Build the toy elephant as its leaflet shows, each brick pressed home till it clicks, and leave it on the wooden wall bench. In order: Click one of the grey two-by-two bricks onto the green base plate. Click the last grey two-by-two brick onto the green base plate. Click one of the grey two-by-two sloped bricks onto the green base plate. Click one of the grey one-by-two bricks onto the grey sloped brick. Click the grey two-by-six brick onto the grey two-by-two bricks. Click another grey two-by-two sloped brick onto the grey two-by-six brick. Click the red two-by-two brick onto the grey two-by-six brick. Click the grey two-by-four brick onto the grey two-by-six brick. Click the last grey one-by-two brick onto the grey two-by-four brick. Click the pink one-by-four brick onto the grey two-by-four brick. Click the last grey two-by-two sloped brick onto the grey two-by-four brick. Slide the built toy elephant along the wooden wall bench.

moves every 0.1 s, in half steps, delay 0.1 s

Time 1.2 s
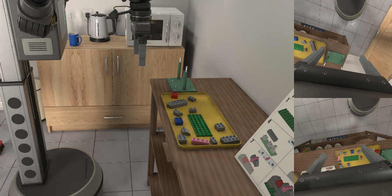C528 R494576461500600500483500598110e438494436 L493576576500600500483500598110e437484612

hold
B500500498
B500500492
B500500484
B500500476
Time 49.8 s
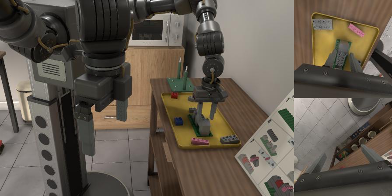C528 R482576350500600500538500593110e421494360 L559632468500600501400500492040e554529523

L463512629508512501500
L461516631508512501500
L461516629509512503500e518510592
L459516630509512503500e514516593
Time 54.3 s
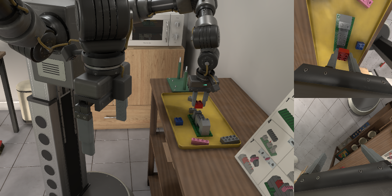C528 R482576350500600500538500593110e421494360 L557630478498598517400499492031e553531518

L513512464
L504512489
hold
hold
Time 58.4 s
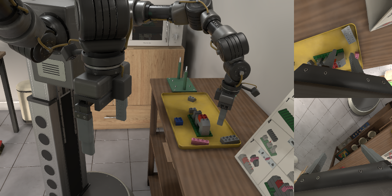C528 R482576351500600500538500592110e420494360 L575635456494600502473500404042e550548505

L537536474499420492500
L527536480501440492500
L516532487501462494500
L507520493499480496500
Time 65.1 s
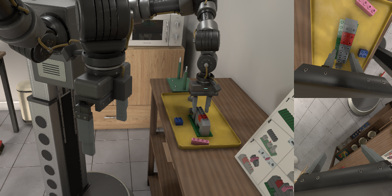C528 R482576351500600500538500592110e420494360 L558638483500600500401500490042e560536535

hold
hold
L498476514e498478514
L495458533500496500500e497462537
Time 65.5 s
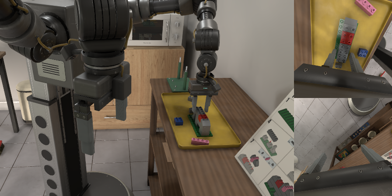C528 R482576351500600500538500592110e420493360 L558637483500600500400500490042e560534537

L491468562500494500500e501470563
L489496587500494500500e504492578
L491526586500494500500e507514574
L491548572500494502500e509534559
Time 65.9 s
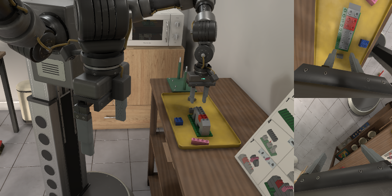C528 R481576351500600500538500593110e420494360 L557632497501600500401501486042e560532551

L493558550e507538533
L496556527502496500500e508540513
L498532510e505526503
L498512502500500500500e502512502
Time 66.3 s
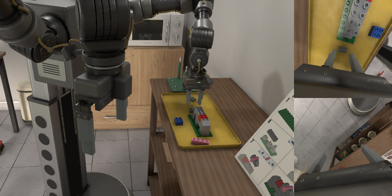C528 R482576351500600500538500592110e420493360 L556644506500600500402500483042e562539556

hold
hold
L500518500
L502534500
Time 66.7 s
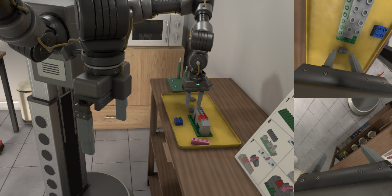C528 R482576351500600500538500593110e421493360 L556644506500600500401500483042e562540556

L502534500500502500500e504538501
L500522500e503534506
Le501518506
L500502500
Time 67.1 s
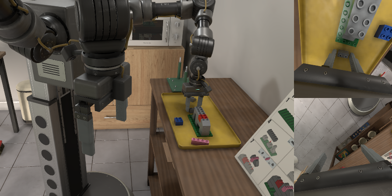C528 R482576351500600500538500592110e420494360 L556651506500600500401500484042e563546556

L500500500
L500500500500500500460
L500500500500500500460
L500500500500500500460
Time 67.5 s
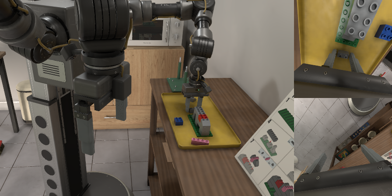C528 R482576351500600500538500592110e420494360 L556651506500600500401500484042e563547556

L500500500500500500461
hold
hold
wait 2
L498466500
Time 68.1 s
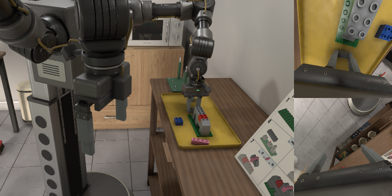C528 R482576351500600500538500593110e420494360 L556651506500600500401500484031e563547556

L500430500
L502406498
L500408488
L505432453500504500500
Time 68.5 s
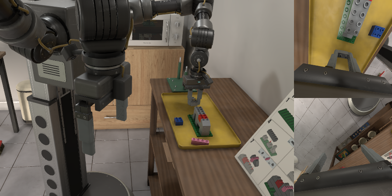C528 R482576351500600500538500593110e420494360 L556636505500600499401500484031e561535558

L508466420500506500500
L511488399502506502500e498490403
L513496397500506500500e493496400
L511508411
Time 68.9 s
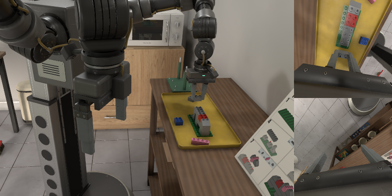C528 R482576351500600500538500592110e421493360 L558629488499600500401499488031e560531540

L506520434498504498500
L505520465
L502514490
hold
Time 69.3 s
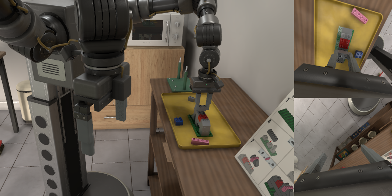C528 R482576351500600500538500593110e421493360 L559632477500600500400500490031e559535532

hold
hold
hold
L502502500502500500500
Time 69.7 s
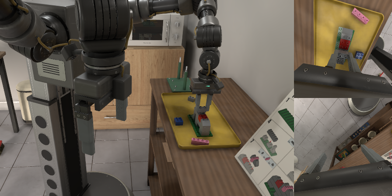C528 R482576351500600500538500593110e421493360 L559632477500600499400500490031e559535532

L502506500
L500508500
L500506500
L500508500
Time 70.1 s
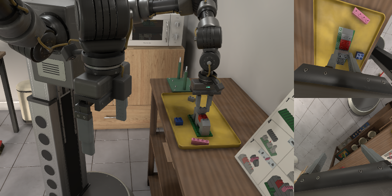C528 R482576351500600500538500593110e421493360 L559634477500600500400500490031e559536531

L500512500
L498514500
L498514500
hold
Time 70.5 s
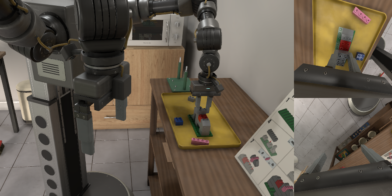C528 R482576351500600500538500593110e421493360 L559635477500600500400500490031e559537530

hold
L500506500
L500500500500500500511
hold
hold
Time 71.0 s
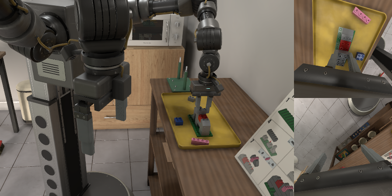C528 R482576351500600500538500593110e421494360 L559635477500600500400500490034e559536531

L498498500
hold
hold
hold
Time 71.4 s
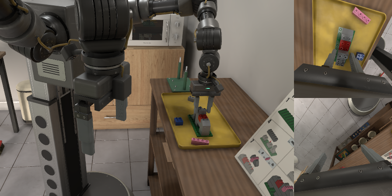C528 R482576351500600500538500592110e420493360 L559634477500600500400501490042e559536531

L499472496500504502500
L498448484500508502532
L493456455500514500500
L487486425500520500500
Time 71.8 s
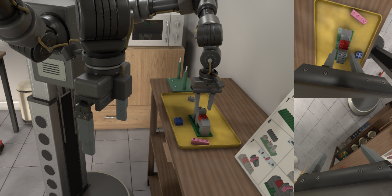C528 R482576351500600500538500593110e421493360 L559628474500600500400500494042e557532528

L484506409500524500500
L484520407500524500500
L486540419500524500500
L488554433498522500500
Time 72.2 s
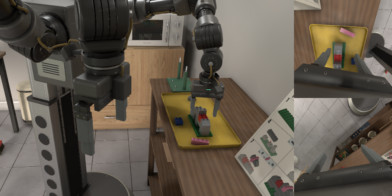C528 R482576350500600500538500592110e421493360 L555630456499600501401499511074e551536509

L494564460498520498500
L498562484500514498500
L500544498
L500522502498502500500
